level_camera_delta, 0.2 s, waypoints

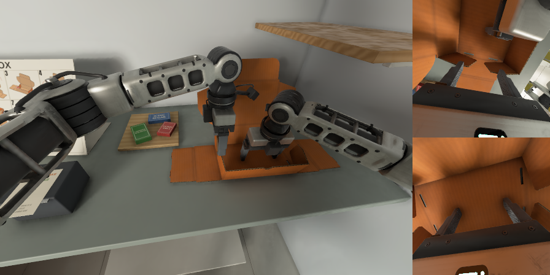R 170 377 361, -2 97 23, 100 0 10, 95. L 38 305 351, 1 100 1, 10 0 -99, 77. Base. Head 6 40. Camera 394, 0 64 77, 100 0 0

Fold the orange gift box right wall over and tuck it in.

R499515498497500500501 L500521501500500501486 B500500500
